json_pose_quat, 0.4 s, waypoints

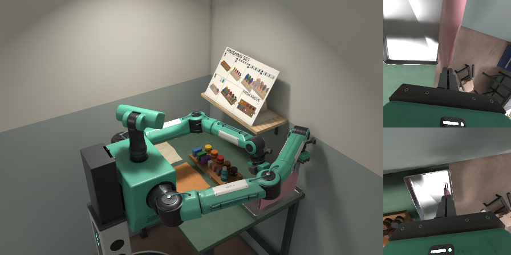R 784 -234 183, 0 -6 -100, 5 -100 6, 2. L 564 -242 183, 2 -38 -93, 4 -93 38, 2. Base. Camera -364 -1155 1321, 43 72 -54, 86 -52 -1
{"right": {"position": [0.784, -0.234, 0.183], "rotation": [0.032, 0.999, 0.023, -0.001], "gripper": 0.002}, "left": {"position": [0.564, -0.242, 0.183], "rotation": [0.192, 0.981, 0.019, 0.005], "gripper": 0.002}, "base": [0.000, 0.000, 0.000]}

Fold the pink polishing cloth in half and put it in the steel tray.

{"right": {"position": [0.783, -0.234, 0.183], "rotation": [0.029, 0.999, 0.019, 0.000]}, "left": {"position": [0.562, -0.243, 0.185], "rotation": [0.185, 0.982, 0.016, 0.005], "gripper": 0.004}}
